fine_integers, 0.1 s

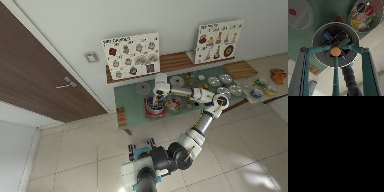R 487 -236 216, 0 0 -100, -96 -27 0, 44, tips 0 -28 199, 25 14 199, -25 14 199. Base. Camera 119 -25 1013, 48 -12 -87, -25 -97 0
48727,-23581,21650,25008,-18990,36,4415,0,-2821,19896,2488,1414,19901,-2480,1426,19906,0,0,0

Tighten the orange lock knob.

48720,-23597,21634,29133,-11754,30,4445,0,-2826,19892,2437,1402,19891,-2483,1399,19902,-1,-12,1
